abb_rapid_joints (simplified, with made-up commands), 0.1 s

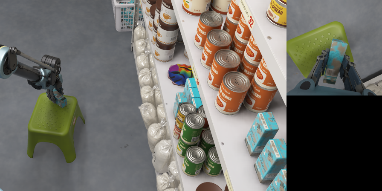R joints -110 79 145 -1 90 -66, -31 794 300, 0 0 -100, 7 100 0, 37. Camera 1034 -55 1943, -33 54 -77, 80 60 8
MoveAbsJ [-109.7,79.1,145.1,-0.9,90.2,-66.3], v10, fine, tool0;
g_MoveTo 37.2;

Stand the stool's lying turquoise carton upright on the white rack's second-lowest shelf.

MoveAbsJ [-109.7,78.1,144.8,-0.9,90.2,-66.3], v100, fine, tool0;
g_MoveTo 34.0;
